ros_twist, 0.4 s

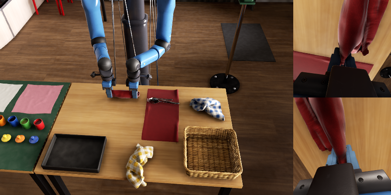R 396 -96 71, 4 1 -100, 100 0 4, 22. L 396 56 71, 4 0 -100, -100 0 -4, 15. Base. Camera 1457 268 1156, -69 -9 -72, -10 99 -3

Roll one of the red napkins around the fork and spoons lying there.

right_twist: {linear: {x: 0.059, y: -0.001, z: 0.106}, angular: {x: 0.00, y: -0.34, z: 0.00}}
right_gripper: {position: 0.016}
left_twist: {linear: {x: 0.061, y: -0.001, z: 0.105}, angular: {x: 0.01, y: -0.33, z: 0.01}}
left_gripper: {position: 0.010}
cmd_vel: {linear: {x: 0.000, y: 0.000}, angular: {z: 0.000}}
